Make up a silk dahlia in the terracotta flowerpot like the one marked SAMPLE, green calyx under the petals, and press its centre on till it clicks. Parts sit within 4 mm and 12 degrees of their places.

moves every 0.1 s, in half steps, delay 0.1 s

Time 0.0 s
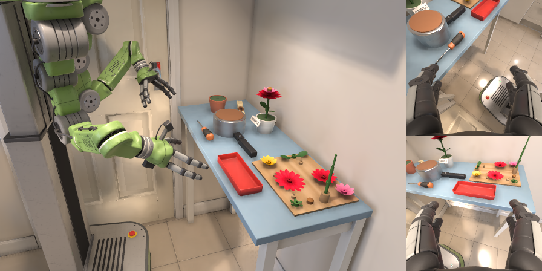C529 R493625437569552549555505417126t518426647i518574647m482574647r482426647e401612461 L456626558552573455436498423126t518574647i518426647m482426647r482574647e383618533

hold
R505496489500504502500t500506500i500494500m500494500r500506500 L503500495500504500500
R511494474501510504500t500512500i500489500m500489500r500511500 L511500488500510500500
R520490453502518509500i500489500m500489500r500511500 L519498482500516500500
R528486437503526511500t500509499i500489499m500489499r500511499 L522498479500522500500
R534482424503532513500t500506500i500489500m500489500r500511500 L525500473500524500500
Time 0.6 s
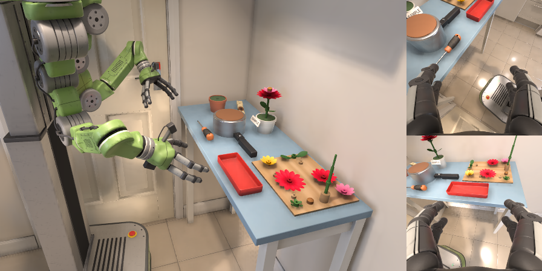C529 R497623427572556542544509411106t518439647i518561647m482561647r482439647e405612457 L459626555546573450428498431126t518574647i518426647m482426647r482574647e384618538

R531482417503534513500t500505500i500489500m500489500r500511500 L528500470500522500500
R526482412502534515500t500506500i500488500m500488500r500512500 L529498466500522500500
R520482412500534515500t500507500i500489500m500489500r500511500 L526498463499524498500
R516482411500534515500t500508500i500489500m500489500r500511500 L524498463499524498500
R510482412502534515500t500508500i500488500m500488500r500512500 L522498462500522500500
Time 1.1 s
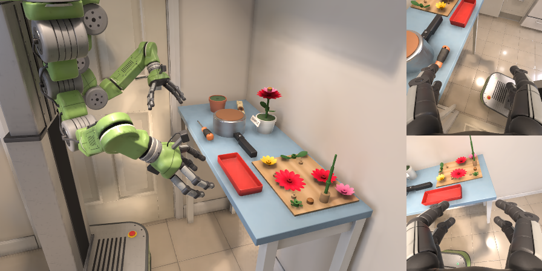C529 R504619404573565521514516402080t518449647i518544647m482544647r482456647e414609445 L466626545534573441415498448126t518574647i518426647m482426647r482574647e390619546

R503482412502534515500t500508500i500488500m500488500r500512500 L523498458500522500500
R499482413500534515500t500509500i500488500m500488500r500512500 L522500454498522500500
R495482412500534515500t500509500i500488500m500488500r500512500e527486459 L520500453499522498500
R489482413502534515500t500510500i500495500m500495500r500505500e527486457 L517498457500522498500
R483482413502534515500t500512500i500495500m500495500r500505500 L514498462500520500500
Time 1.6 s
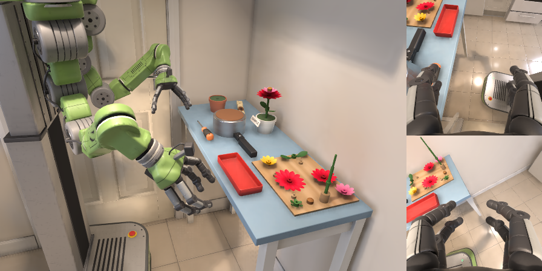C529 R505615382568573504485519403052t518461647i518529647m482529647r482471647e421605436 L472626534522573435406498465126t518574647i518426647m482426647r482574647e395619549

R478480416500534515500t500512500 L510498469498516500500
R473482419500534515500t500504499i500490498m500490498r500510498 L505498481498510500500
R469480420502536515500t500515495i500475491m500475491r500525491
R462478422502534515500t500503499i500497499m500497499r500503499
R457478423500534515500t500513497i500489496m500489496r500511496
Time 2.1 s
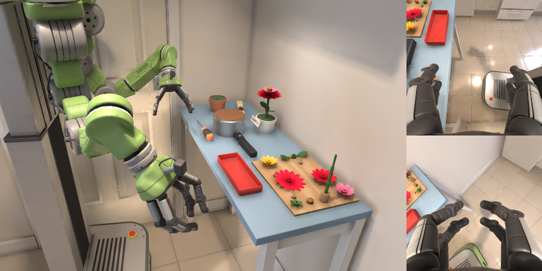C529 R498611359556582487454518413020t518477644i518513643m482513643r482487643e426599425 L474626528515573433403497475126t518574647i518426647m482426647r482574647e400619551

R454478427500534515500t500495503i500514505m500514505r500486505
R450476430502534515500i500511503m500511503r500489503
R445476433502534515500 L498500501
R440476435502534515500
R437472441502532515500e505472462
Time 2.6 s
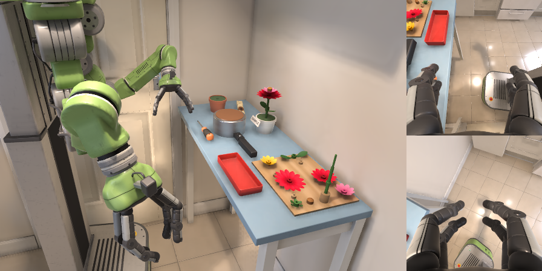C529 R485605339539589475428512432033t518475647i518524646m482524646r482476646e429590414 L474626528515573433403497475126t518574647i518426647m482426647r482574647e400619551

R432470444502532515500
R430472449500532515500
R433472456500532515500
R442476467501526513500
R456482477502518509500
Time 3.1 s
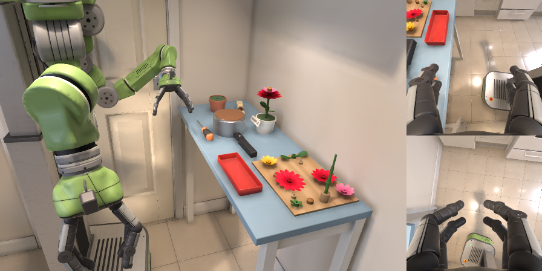C529 R467599324518593469410503456035t518474647i518525646m482525646r482475646e429581405 L474626528516573433403497475126t518574647i518426647m482426647r482574647e400619551

R474488487500510506500
hold
hold
hold
hold
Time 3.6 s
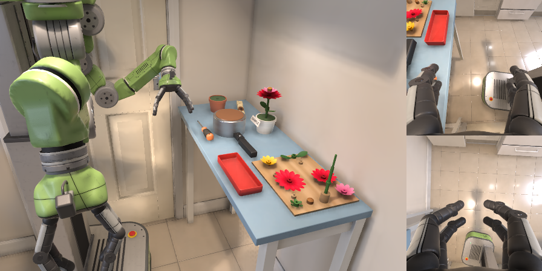C529 R462597322513594469408500462035t518474647i518525646m482525646r482475646e429578403 L474626528516573433403497475126t518574647i518426647m482426647r482574647e400619551

hold
R495496503 L495498503
hold
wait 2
B500500501
B501498506
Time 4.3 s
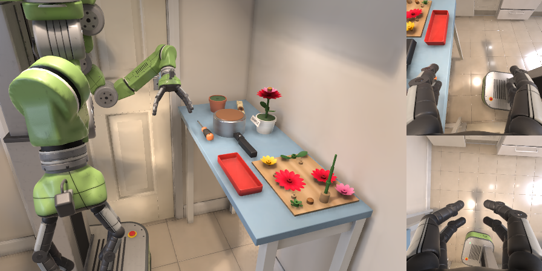C529 R462597322513594468408500462035t518474647i518525646m482525646r482475646e429578403 L473626528516573433403497475126t518574647i518426647m482426647r482574647e400618551

B503496516
B505493527
R501500502500502500500 B507490537
R501500502 L501500502 B509488546
B511486555
